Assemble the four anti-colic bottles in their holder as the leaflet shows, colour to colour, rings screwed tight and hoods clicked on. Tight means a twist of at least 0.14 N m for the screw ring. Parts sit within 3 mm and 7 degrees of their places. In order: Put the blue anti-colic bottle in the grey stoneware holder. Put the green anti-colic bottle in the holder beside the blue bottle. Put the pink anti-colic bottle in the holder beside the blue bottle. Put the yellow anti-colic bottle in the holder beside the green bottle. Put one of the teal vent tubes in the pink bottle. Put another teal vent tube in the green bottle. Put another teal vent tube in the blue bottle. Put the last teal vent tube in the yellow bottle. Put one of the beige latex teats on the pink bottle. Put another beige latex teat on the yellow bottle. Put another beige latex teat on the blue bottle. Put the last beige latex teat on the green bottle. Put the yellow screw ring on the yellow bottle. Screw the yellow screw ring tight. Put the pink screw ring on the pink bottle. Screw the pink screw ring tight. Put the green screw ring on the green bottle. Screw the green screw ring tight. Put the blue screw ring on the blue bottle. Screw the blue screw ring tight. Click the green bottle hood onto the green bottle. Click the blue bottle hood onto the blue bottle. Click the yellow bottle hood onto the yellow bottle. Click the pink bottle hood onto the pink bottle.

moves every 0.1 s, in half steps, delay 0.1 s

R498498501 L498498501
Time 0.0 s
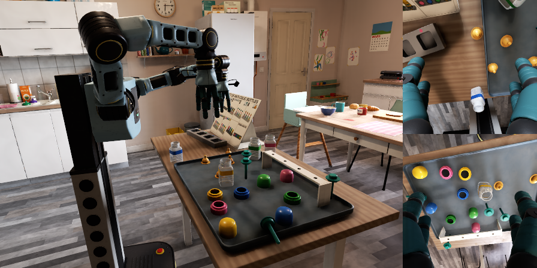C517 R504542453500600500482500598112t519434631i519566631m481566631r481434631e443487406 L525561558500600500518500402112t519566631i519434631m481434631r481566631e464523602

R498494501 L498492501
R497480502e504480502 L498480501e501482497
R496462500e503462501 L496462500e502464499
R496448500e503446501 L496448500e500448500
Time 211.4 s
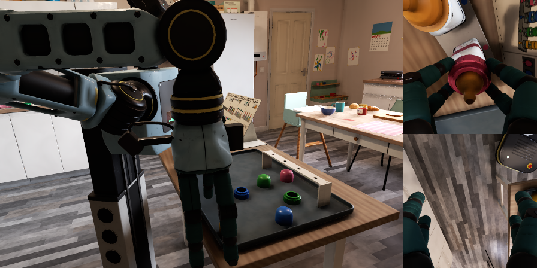C517 R500551320500600500484500599112t519434631i519566631m481566631r481434631e424497328 L518596594500600500598500481037t519527630i519473631m481473631r481527631e452522562

L499500498500648500500
L500500500500648500500e497506499
L500500500500648500500
L502500499499648498500
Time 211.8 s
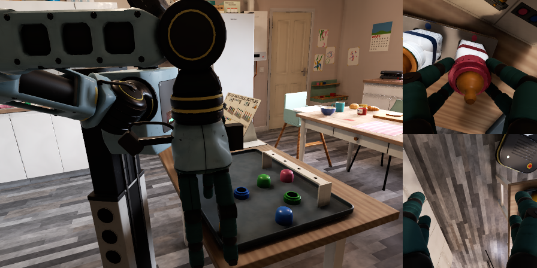C517 R500551320500600500484500599112t519434631i519566631m481566631r481434631e424497328 L518596594500600500551501414037t519527630i519473631m481473631r481527631e451523562

L501500497499648498500e497504499
L501500497499634498500
L499500498500610500500
L499500498500576500500
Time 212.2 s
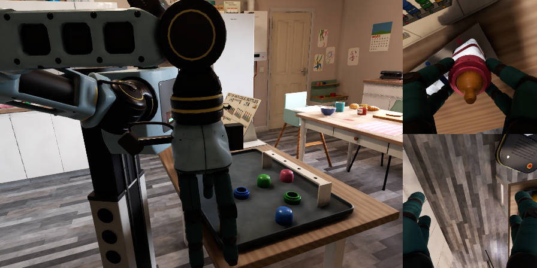C517 R499551320500600500484500599112t519434631i519566631m481566631r481434631e424497328 L518596594500600500474500403037t519527630i519473631m481473631r481527631e451523562

L499500498500544500500
hold
hold
hold
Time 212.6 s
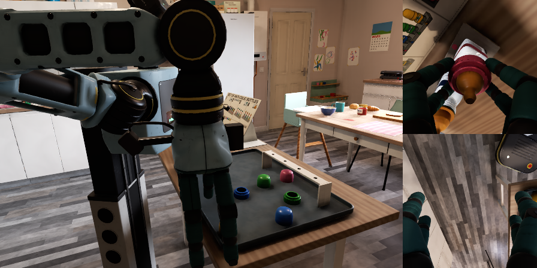C517 R500551320500600500484500599112t519434631i519566631m481566631r481434631e424497328 L518596594500600501451501413037t519526630i519473631m481473630r481527631e451522562

hold
Lt500493498i500512497m500511497r500489497
Lt500498499i500504499m500504499r500496499
Lt500501500i500499500m500499500r500501500
Lt500503500i500497500m500497500r500503500
Lt500505500i500495500m500495500r500505500
Lt500508500i500493500m500493500r500508500
Lt500506500m500493500r500506500
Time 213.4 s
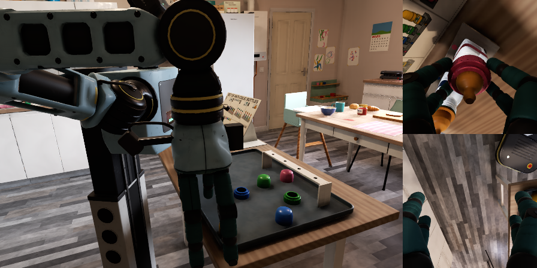C517 R500551320500600500484500599112t519434631i519566631m481566631r481434631e424497328 L518596594500600500450501413046t519531630i519469631m481469630r481530631e451522562

L500498500i500497500m500496500
L500494500t500501500
L500472500t500500501
L501446497m500500501e491500496
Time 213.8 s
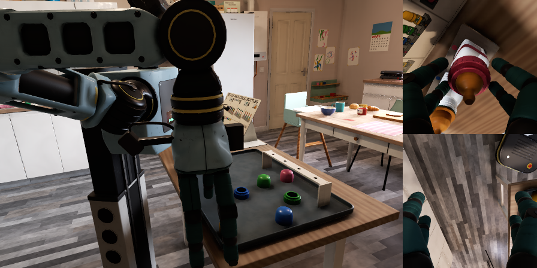C517 R500551320500600500484500599112t519434631i519566631m481566631r481434631e424497328 L518596594500600500450500413054t519535630i519465631m481465630r481535631e451522562

L507420480500496500500
L515406454500492500500
L530418416498488501500
L543442383498486501500
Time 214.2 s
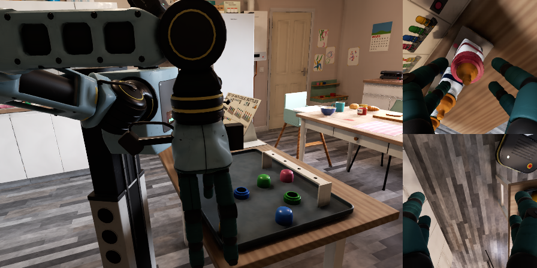C517 R500551320500600499484501599112t519434631i519566631m481566631r481434631e424497328 L520583590501600501452501412054t519535631i519465631m481464631r481535631e449520561

L552474359498482501500e513496506
L557498347498480501500e526504513
L556516342498478501500e548506519
L555524341498476501500e560508523
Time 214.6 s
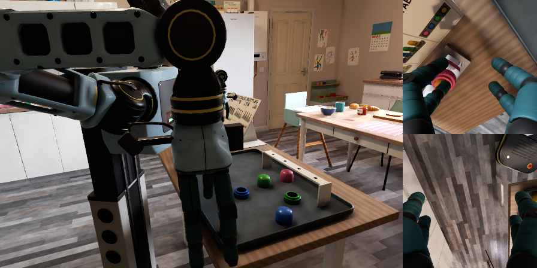C517 R500551320500600500484500599112t519434631i519566631m481566631r481434631e424497328 L528579568500600501461501408054t519535631i519465631m481465631r481535631e453520563

L555528341497474499500
L555530341497472499500
L557532340497472499500
L555532341497472499500
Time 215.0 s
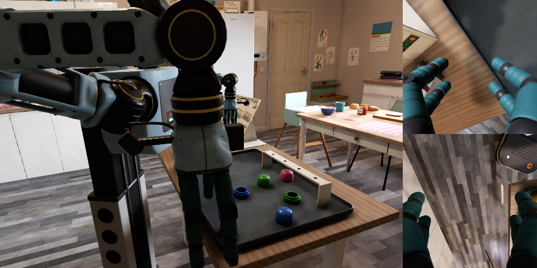C517 R500551320500600500484500599112t519434631i519566631m481566631r481434631e424497328 L537583543500600501475501403054t519535631i519465631m481465631r481535631e468521567

L555532341497472499500
L555530341497472499500
L555530341496472498500
L554530339496472498500
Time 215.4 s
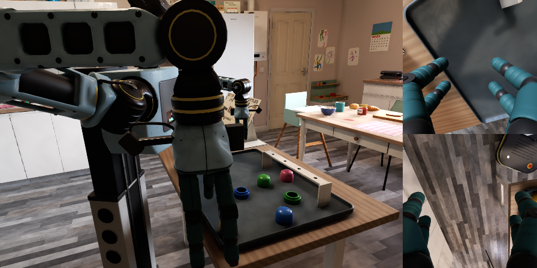C517 R500551320500600499484501599112t519434631i519566631m481566631r481434631e424497328 L546588517499600501491501400054t519535631i519465631m481465631r481535631e493524566

L554530339496470498500
L554530339499470498500
L554530339499472498500e646532401
L554530339499474498500
